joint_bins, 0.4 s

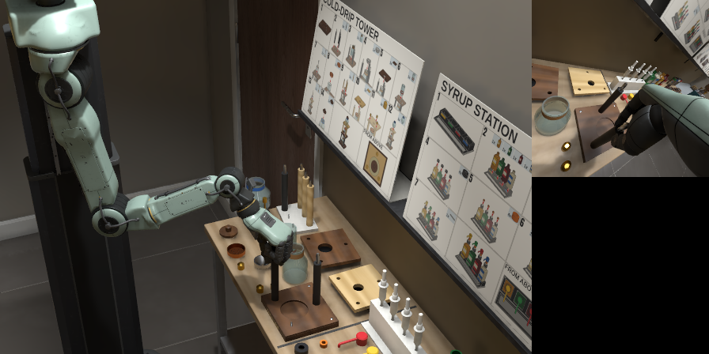R joints -67 4 110 -15 -81 22, 313 460 168, 0 0 -100, 74 68 0, 7, tips 16 36 149, 23 70 150, 8 54 84, -14 51 74. Torso joints 757. Base. Camera 1899 -164 1520, -79 30 -54, 36 93 -1

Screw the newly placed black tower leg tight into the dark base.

128 128 128 128 128 128 32 122 110 132 128 145 132 128 128 128 128 128 128 128 128 128 128
